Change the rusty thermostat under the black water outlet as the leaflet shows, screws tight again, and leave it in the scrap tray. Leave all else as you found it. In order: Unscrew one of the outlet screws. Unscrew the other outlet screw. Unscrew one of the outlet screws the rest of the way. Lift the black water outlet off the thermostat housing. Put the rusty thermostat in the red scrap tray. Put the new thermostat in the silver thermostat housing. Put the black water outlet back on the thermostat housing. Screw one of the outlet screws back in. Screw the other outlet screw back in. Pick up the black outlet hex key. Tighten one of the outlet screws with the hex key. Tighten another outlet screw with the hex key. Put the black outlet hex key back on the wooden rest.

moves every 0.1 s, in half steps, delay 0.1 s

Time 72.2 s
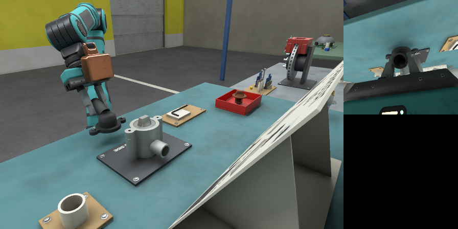C524 R450558390537587467566500575031

R533378479
R562406462
R586436446
R605466434
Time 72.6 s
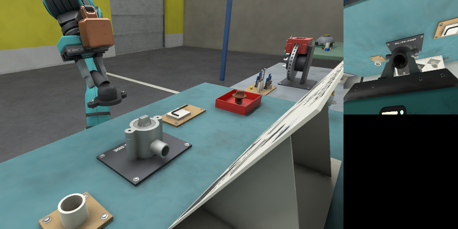C524 R455539388537587467566500575031

R611486432
R600508438
R580528451
R550544469
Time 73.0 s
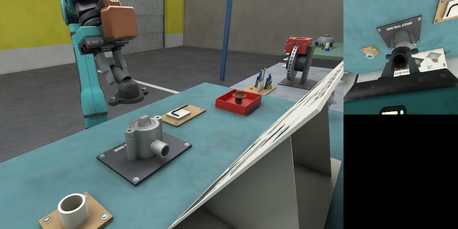C524 R471535377537587467566500575031

R525552486499498498500
R507546496
R501536502
hold
